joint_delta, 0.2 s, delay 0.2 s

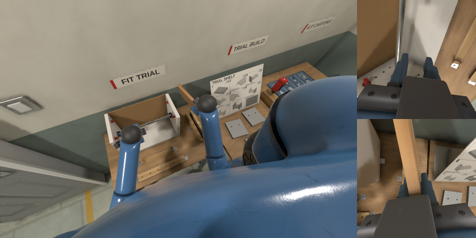R joints 10 -6 134 -5 -96 -29, 458 -302 254, 49 -18 -85, 21 -93 31, 20. L joints -29 -2 119 -12 -95 -64, 459 53 193, 42 -1 -91, -91 -1 -42, 34. Torso joints 801. Base. Camera 92 -27 891, 46 -20 -87, -40 -92 0

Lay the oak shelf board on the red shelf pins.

R388474575390539433480 L531416582511506474500 B500500500
